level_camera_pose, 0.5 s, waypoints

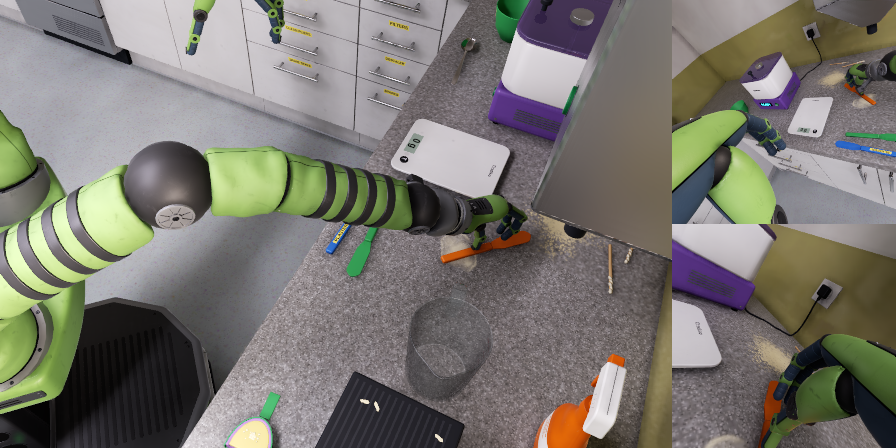R 292 836 594, 33 94 10, 89 -34 29, 38, tips 15 14 147, 23 67 144, 6 68 143. L -163 536 771, 0 100 0, -95 0 -31, 118, tips 15 27 141, 23 -110 144, 6 -110 144. Camera 870, 1 80 60, 100 -1 0
R573709399533594510589466529038t500500500i500500500m500500500 L459634443500600500405500469118t500500500i500500500m500500500

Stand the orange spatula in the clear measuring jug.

R564710397533594510589466529038t500499500i501501500
